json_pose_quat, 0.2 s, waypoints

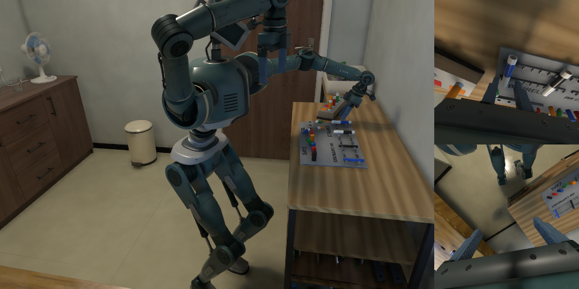R 327 -131 1239, 0 0 -100, 0 100 0, 110. L 374 583 862, -36 -16 -92, 40 -92 0, 32. Base. Camera 738 -977 1486, -53 71 -45, 82 58 -5
{"right": {"position": [0.327, -0.131, 1.239], "rotation": [0.000, 0.000, 1.000, 0.000], "gripper": 0.110}, "left": {"position": [0.374, 0.583, 0.862], "rotation": [0.043, 0.959, 0.200, -0.196], "gripper": 0.032}, "base": [0.000, 0.000, 0.000]}

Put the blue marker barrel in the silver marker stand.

{"left": {"position": [0.375, 0.583, 0.858], "rotation": [0.042, 0.960, 0.199, -0.193]}}
